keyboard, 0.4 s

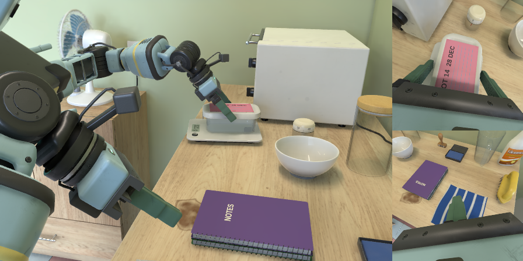R -30 268 379, 72 67 16, 36 -16 -92, 0. L 105 361 1041, 64 77 -1, -1 0 -100, 110. Camera 440, 0 38 92, 100 -1 0

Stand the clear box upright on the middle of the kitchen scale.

L> a2 r9
